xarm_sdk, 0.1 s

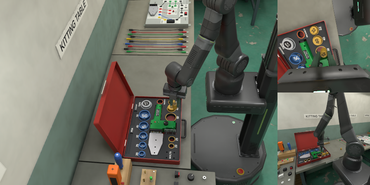R 342 175 111, 0 0 -100, -98 20 0, 24. Base. Camera 313 1118 1191, 15 -68 -72, -99 -13 -9
arm.set_servo_cartesian([342.2, 175.2, 110.6, -179.8, -0.1, -101.5])
arm.set_gripper_position(182)
base.move(0.0, 0.0, 0.0)

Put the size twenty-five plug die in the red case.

arm.set_servo_cartesian([345.3, 227.3, 110.1, -179.9, 0.3, -101.1])
arm.set_gripper_position(106)
base.move(-0.1, 0.1, 0.0)
